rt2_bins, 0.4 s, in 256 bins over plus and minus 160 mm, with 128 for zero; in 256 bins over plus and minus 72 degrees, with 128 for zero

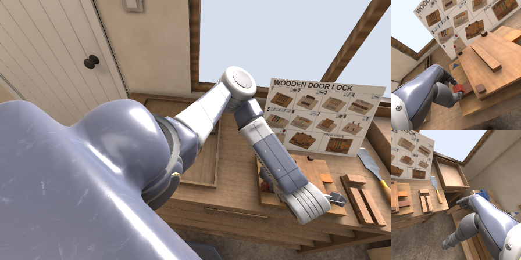R 529 -240 330, 0 0 -100, 100 0 0, 96, tips 15 -12 123, 21 106 124, 4 106 125, -13 107 122, -28 104 102. L 433 100 68, 5 4 -100, -68 -73 -6, 6, tips 16 -33 123, 15 -63 125, 7 -45 62, -10 -43 56, -22 -42 51. Base. Head 54 49. Camera 77 61 644, 38 53 -76, 81 -59 0

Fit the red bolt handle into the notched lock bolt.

0 128 128 128 128 128 128 0 128 128 128 128 128 128 128 128 128 128 128 128 128 128 128 129 128 131 128 128 128 255 126 134 132 125 121 135 128 128 128 128 128 128 128 128 128 128 128 128 128 128
